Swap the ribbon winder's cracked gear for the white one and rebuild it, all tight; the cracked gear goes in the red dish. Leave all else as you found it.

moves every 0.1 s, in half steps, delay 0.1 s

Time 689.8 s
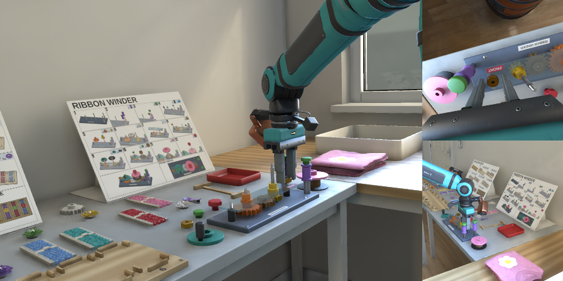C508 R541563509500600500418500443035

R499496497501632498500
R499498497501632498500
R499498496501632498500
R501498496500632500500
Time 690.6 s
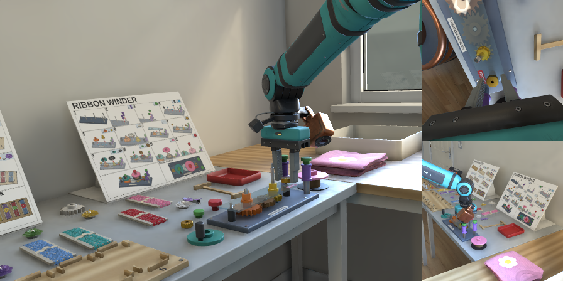C508 R541563509500600500447500585035

R499496497500632500500
R499496497500632500500
R501496498500632500500
R501498498500632500500
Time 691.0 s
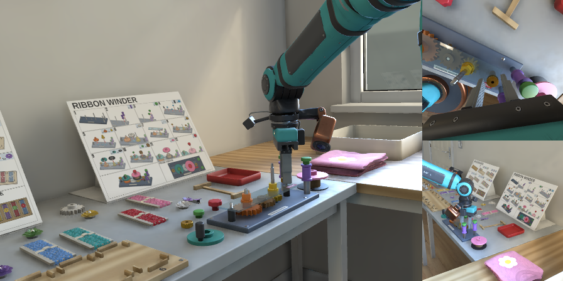C508 R541562509500600500526500597035

R501498498500622500500
R499498497500596500500
R499496497500566500500
R501498498500534500500
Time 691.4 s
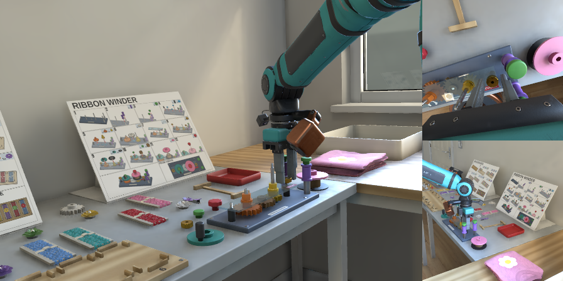C508 R541562509500600500578500562035

R501498498500514500465
hold
hold
hold
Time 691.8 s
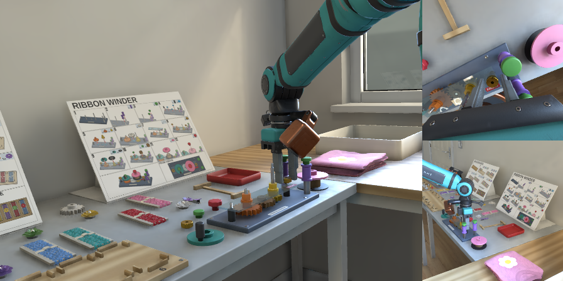C508 R541563509500600500582500557035

hold
hold
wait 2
R501496498500454500500
R501496498500410500500
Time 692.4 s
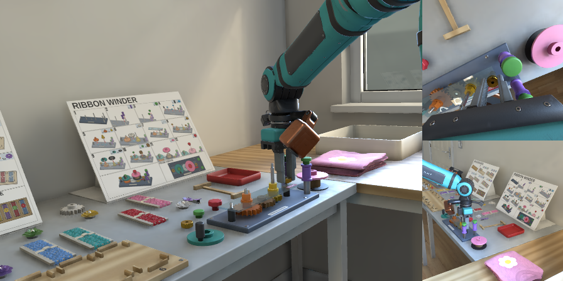C508 R541563509500600500581500558022

R501496498500376500500
R501496498500370500500
R501496498500368500500
R501496498500368500500
